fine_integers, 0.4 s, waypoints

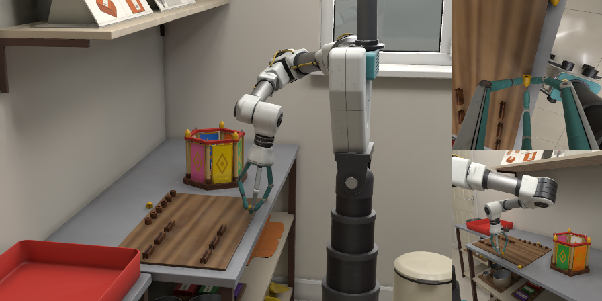R 326 -124 45, 17 4 -98, -96 25 -16, 25, tips 0 -15 200, 13 8 199, -22 13 199. Base. Camera -194 1854 793, 28 -92 -27, -96 -29 -1
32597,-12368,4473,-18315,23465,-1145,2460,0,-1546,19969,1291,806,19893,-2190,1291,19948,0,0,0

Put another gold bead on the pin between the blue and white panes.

34641,-16508,5245,-23718,21290,1720,957,0,-1185,19876,894,312,19705,-2144,1271,19935,2,-2,0
